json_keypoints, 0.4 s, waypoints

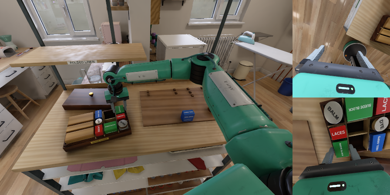R 630 -81 69, -1 0 -100, 9 100 0, 51. L 513 439 267, 0 0 -100, 0 -100 0, 110. Base. Head -23 39. Camera 135 -31 541, 71 -30 -63, -38 -92 0
{"right": {"points": [630.8, -80.4, 189.5, 627.0, -115.9, 69.6, 633.1, -45.3, 69.4]}, "left": {"points": [513.2, 439.3, 387.3, 512.9, 374.1, 267.4, 512.9, 504.1, 267.1]}, "base": [0.0, 0.0, 0.000], "head": [-0.395, 0.682]}

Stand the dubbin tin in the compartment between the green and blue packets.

{"right": {"points": [611.2, -127.1, 219.5, 604.0, -161.5, 99.4, 617.6, -91.9, 99.6]}, "left": {"points": [513.1, 438.6, 387.4, 512.9, 373.5, 267.5, 513.0, 503.5, 267.3]}, "base": [0.0, 0.1, 0.001]}
